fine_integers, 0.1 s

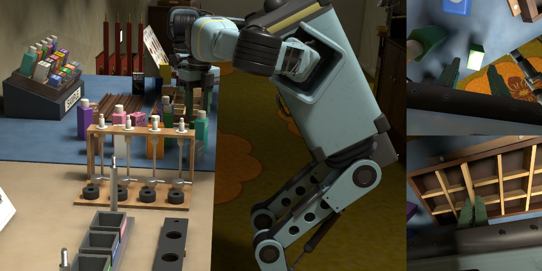R 412 -33 73, 1 -1 -100, 0 100 -1, 5. L 346 271 87, 0 1 -100, -74 -67 0, 52. Base. Camera 298 1829 525, 2 -95 -31, -100 -3 4
41213,-3297,7342,56,31305,-96,519,34645,27111,8652,-28698,12683,83,5219,0,0,0

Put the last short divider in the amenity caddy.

41214,-3299,7142,89,31312,-74,0,34567,27174,8253,-28699,12682,80,5219,16,1,0
